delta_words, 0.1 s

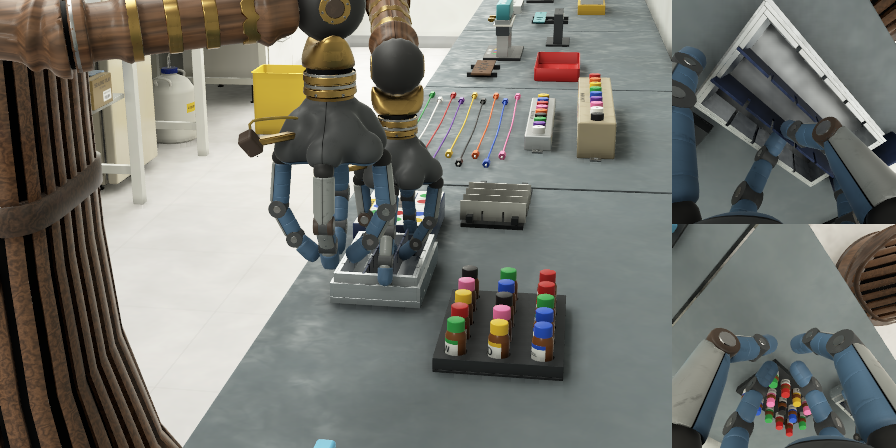R -12 432 1241, 0 100 0, 14 0 99, 29, tips 0 -24 179, 24 0 179, 0 24 178, -24 0 178. L 84 570 1623, 0 100 1, -98 0 22, 0, tips 0 8 177, 117 0 177, 0 -8 178, -116 0 177. Camera 625, -1 31 95, 100 2 0

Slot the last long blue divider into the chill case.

R right 0 tipaway 0 close 1i500500500m500500500r500500500 L down 8 tipaway 0t500480486i500500500m500530478r500500500
